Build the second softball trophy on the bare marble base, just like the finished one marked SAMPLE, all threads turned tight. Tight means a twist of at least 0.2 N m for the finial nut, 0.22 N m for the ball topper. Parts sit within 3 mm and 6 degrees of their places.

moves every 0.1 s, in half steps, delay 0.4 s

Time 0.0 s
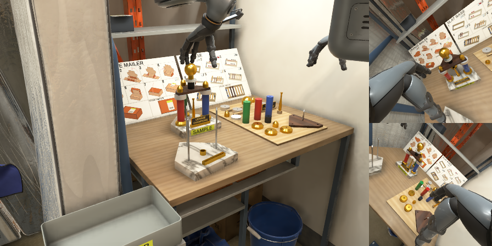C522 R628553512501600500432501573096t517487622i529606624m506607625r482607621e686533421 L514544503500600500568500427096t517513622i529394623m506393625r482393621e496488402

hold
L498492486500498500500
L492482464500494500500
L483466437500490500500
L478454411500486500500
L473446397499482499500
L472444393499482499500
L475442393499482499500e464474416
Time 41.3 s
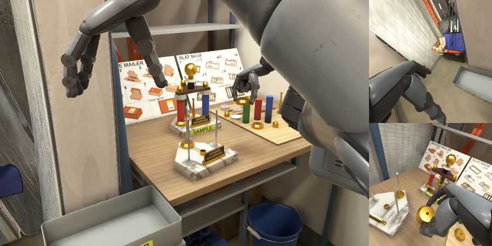C522 R547577496477594476437504577033t516508623i526569625m506545563r487542557e663551494 L476524354500600500600500506096t517513622i529394623m506393625r482393621e536520286

R412482434501528501500e362482480
R431510446501522501500e398496472
R460532469499514501500
R483544488499506501500
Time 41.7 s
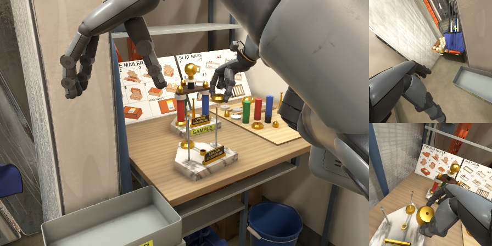C522 R524568480471594483458503591033t516508624i526569625m506545563r487542557e627554500 L476524354500600500600500506096t517513622i529394623m506393625r482393621e537520286

R497534500
hold
hold
hold
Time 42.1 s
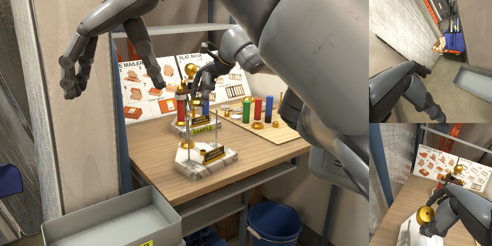C522 R509568469469594489473503596033t516508624i526569625m506545563r487542557e604552496 L476524353500600500600500506096t517513622i529394623m506393625r482393621e537519286

R486502488
R474504478
R470506473497500500500
R473506476
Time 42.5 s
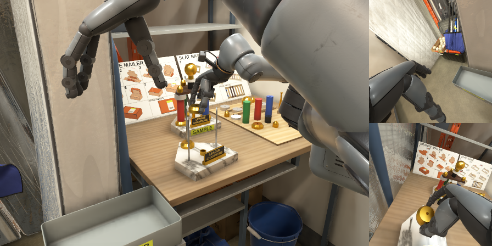C522 R508573469468594489474503597033t516508624i526569625m506545563r487542557e604555495 L476524354500600500600500506096t517513622i529394623m506393625r482393621e537520286

R482506484
R495508494
R500510500
R501510501
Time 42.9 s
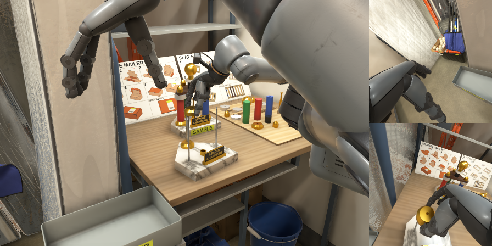C522 R504574465469594488474504597033t516508624i526569625m506545563r487542557e599555493 L476524354500600500600500506096t517513622i529394623m506393625r482393621e537520286

R500506500
hold
hold
hold
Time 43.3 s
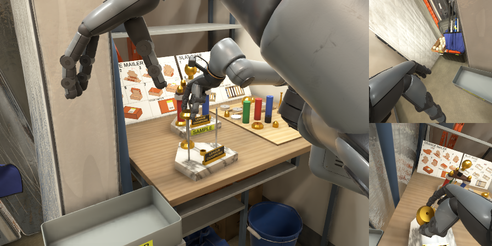C522 R501576463469594488474504597033t516508624i526569625m506545563r487542557e597556491 L476524354500600500600500506096t517513622i529394623m506393625r482393621e537520286

R500522500e506502503
R500544500
R501562499
R500574500
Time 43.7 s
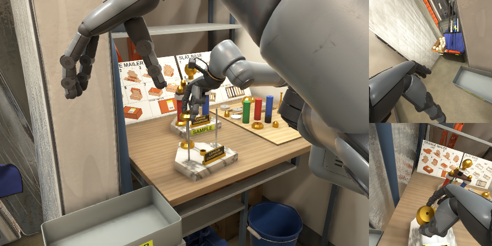C522 R501577463468594487474504597033t516508623i526570625m506545563r487542557e597556491 L476524354500600500600500506096t517513622i529394623m506393625r482393621e537520286

R500578500
R501576499e512526495
R501574499e512524495
R500572500e510524493
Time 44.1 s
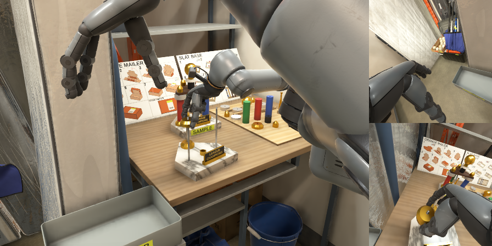C522 R501585463468594488474504597033t517508624i526570625m506545563r487542557e598559491 L476524354500600500600500506096t517513622i529394623m506393625r482393621e537520286

R501566499e507522493
R501556499
R501540499
R501524499
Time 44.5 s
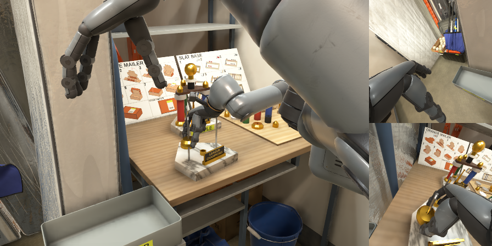C522 R501602463469594488474504597033t517508623i526570625m506545563r487542557e601565490 L476524354500600500600500506096t517513622i529394623m506393625r482393621e537520286

R499510499
hold
hold
hold
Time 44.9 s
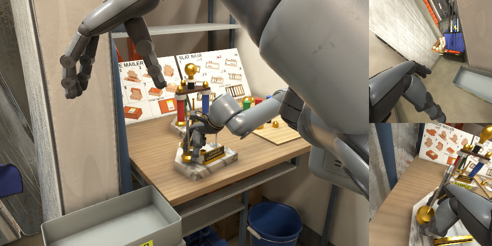C522 R501614463469594488474504597033t517508623i526570625m506545563r487542557e602569489 L476524354500600500600500506096t517513622i529394623m506393625r482393621e537520286

R500502500t502509500i499491498
Rt501500500i500500501
Rt500499500i500501500
R500502500t500498500i500502500
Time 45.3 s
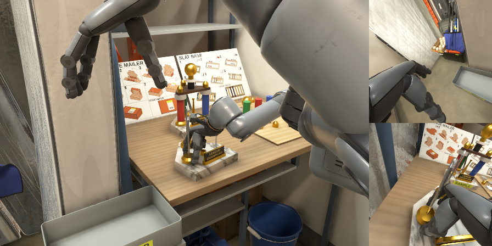C522 R501615463468594488474504597033t517508623i526570625m506545563r487542557e602570488 L476524354500600500600500506096t517513622i529394623m506393625r482393621e537520286

Rt500498500i500502499
Rt500497500i500503500
Rt500493500i501514500m500499504r500499504
Rt500494500i502520499m500498507r500499505
Rt500498500i502520499m500498507r500500506
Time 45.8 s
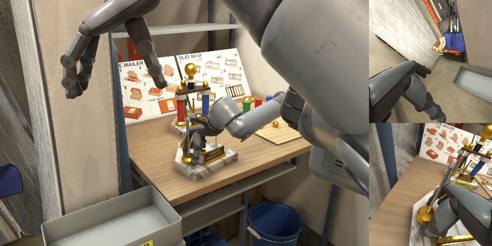C522 R501615463468594488474504597036t516506623i526571625m506545563r487542557e602570488 L476524354500600500600500506096t517513622i529394623m506393625r482393621e537520286

Rt500502500i501514498m500500506r500499506
Rt500505500i500505499m500501505r500499505
Rt500505500i499496501
R500486500t500505500i499493501
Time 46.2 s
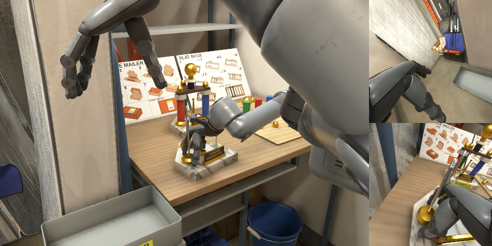C522 R501615463468594488474504597046t516500624i527582625m506544567r487541560e602570488 L476524354500600500600500506096t517513622i529394623m506393625r482393621e537520286

R500462500t500504500i499493501m500500501
R500430500e494472511
R500398500t501500500e488460514
R500380500e484454512
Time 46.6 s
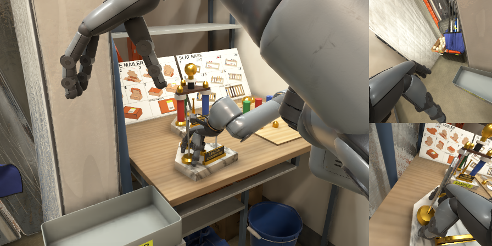C522 R501615463469594488474504597050t516502623i528594624m506544573r487540566e602570488 L476524354500600500600500506096t517513622i529394623m506393625r482393621e537520286

R500374500t500499500e478450509
R503378503e480450508
R510386507e486452508
R522406521500502500500
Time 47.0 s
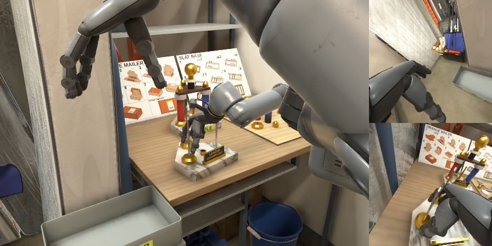C522 R501604463468594488474504597042t517507623i527587625m506544575r487540566e601565490 L476524354500600500600500506096t517513622i529394623m506393625r482393621e537520286

R535432535500504500500e525464521
R552464553500508500500e550474527
R568492571500510500500
R580512581500510500500
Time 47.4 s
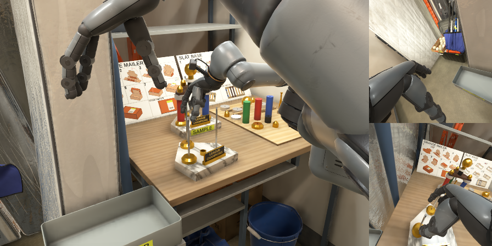C522 R502575464468594487474504597043t517506623i527586625m506544575r487540566e598554492 L476524354500600500600500506096t517513622i529394623m506393625r482393621e537520286

R586522587501510499500
R587526588501512499500e614504514
R587526588500512500500e623496506
R589526587500512500500
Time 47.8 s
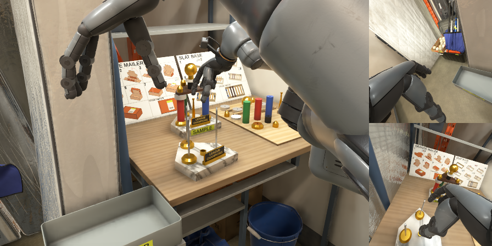C522 R511565472467594489478504598043t517506623i527586625m506544575r487540566e608550498 L476524354500600500600500506096t517513622i529394623m506393625r482393621e537520286

R589526587500512497500
R587526588500512497500
R587526588500512500500e609466470
R588528590501512501500e601450464
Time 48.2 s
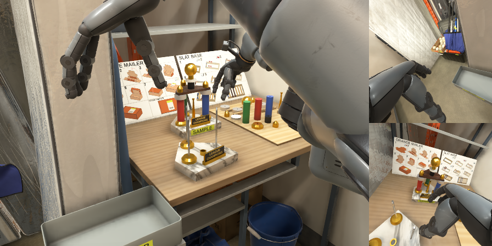C522 R532570494466594492487504599043t517506623i527586625m506544575r487540566e634551501 L476524354500600500600500506096t517513622i529394623m506393625r482393621e537520286

R590526589501512499500
R586528584501512499500
R579536580500512500500
R567550569500510500500
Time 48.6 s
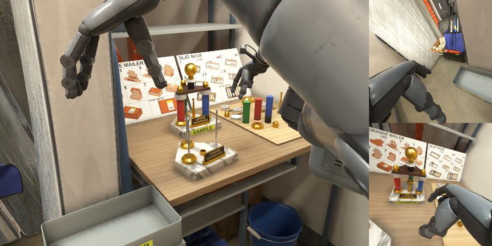C522 R549575510467594495495504600043t517506623i527586625m506544575r487540566e658547497 L476524354500600500600500506096t517513622i529394623m506393625r482393621e537520286

R552566553500508500500
R535584535
R520602519503504500500
R508598509503502500500e496556504
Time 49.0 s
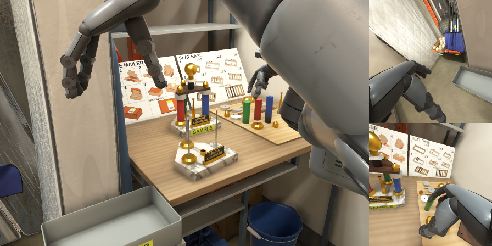C522 R570583531466594498505503600043t517506623i527586625m506544575r487540566e675535488 L476524354500600500600500506096t517513622i529394623m506393625r482393621e536520286

R501576501
R499546499500500500500
R500520497
hold
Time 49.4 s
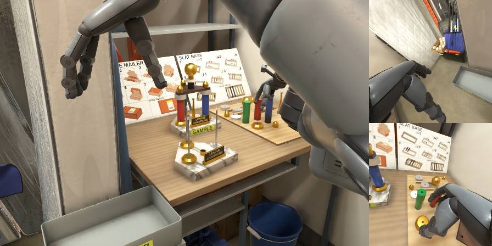C522 R578600540467594500508503600043t517506623i527586625m506544575r487540566e678539486 L476524354500600500600500506096t517513622i529394623m506393625r482393621e536520286

hold
R500500500
R500504500
R501520501
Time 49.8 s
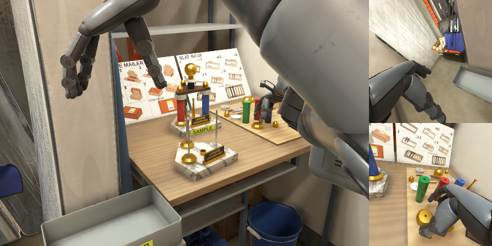C522 R578612540467594500509503600043t517506623i527586625m506544575r487540566e677546486 L476524354500600500600500506096t517513622i529394623m506393625r482393621e537520286

R501536501
R500542500
R500536500
R500522500
hold
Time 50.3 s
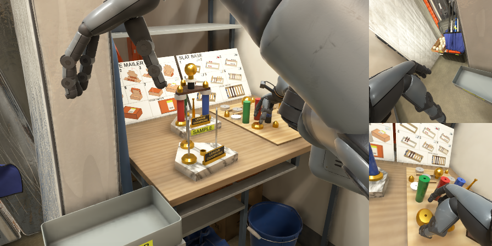C522 R579613540467594501509502600043t517506623i527586625m506544575r487540566e676547486 L476524354500600500600500506096t517513622i529394623m506393625r482393621e537520286

hold
hold
Rt500502500i500497500
Rt500504500i500495500
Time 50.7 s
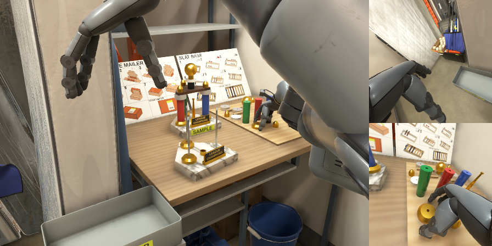C522 R579621540467594500509503600043t517506623i527586625m506544575r487540566e676552486 L476524354500600500600500506096t517513622i529394623m506393625r482393621e537520286

Ri500495500
Rt500504500i500495500
Rt500504500i500495500
Rt500504500i500495500
Rt500504500i500495500
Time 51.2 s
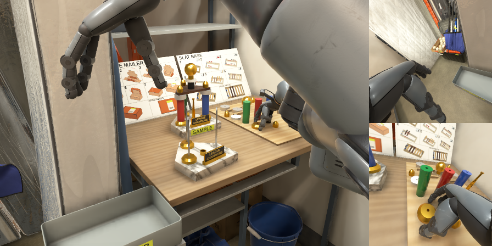C522 R579621540467594500509503600040t517506623i527583625m506544575r487540566e676552486 L476524354500600500600500506096t517513622i529394623m506393625r482393621e537520286

Rt500505500i500495500
Ri500495500
Rt500505500i500495500
Rt500503500i500497499
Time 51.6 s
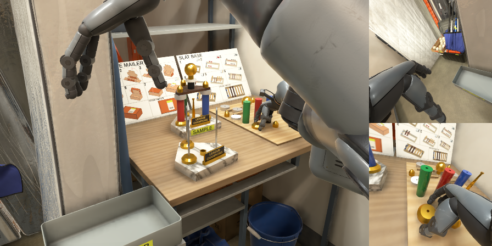C522 R579621540467594500509503600037t517508623i526578625m506544575r487540566e676552486 L476524354500600500600500506096t517513622i529394623m506393625r482393621e537520286

Rt500509500i499492499m500500498r500500498
Rt500515499i499487497m500500497r500500497
Rt500517499i499486497
R500498500t501519498i499485496m500500497r500500497
R501478501i499485497m500500497r500500497
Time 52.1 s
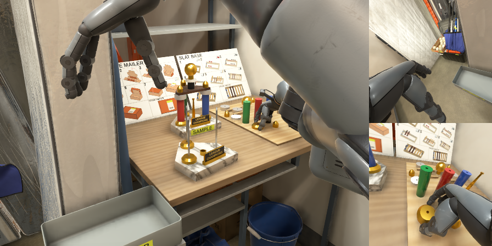C522 R579621540467594500509503600033t517510623i526574625m506544575r487540566e676552486 L476524354500600500600500506096t517513622i529394623m506393625r482393621e537520286

R501448501m500500497
R500410500m500500497r500500497
R499386499
R495380494500496500500t503517498i499484496m500500497r500501497e509412495
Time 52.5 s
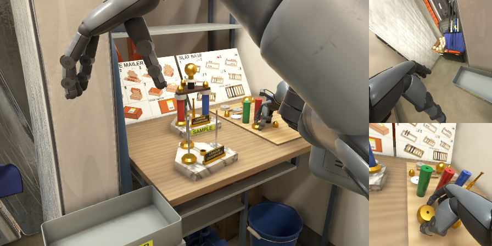C522 R579621540467594500509503600031t517511624i526573625m506544572r487540564e676552486 L476524354500600500600500506096t517513622i529394623m506393625r482393621e537520286

R488388487500492500500e502422493
R471404475500484500500m500500497r500501498e496444496
R454426459500472500500e491478502
R434450441500462500500e485512514
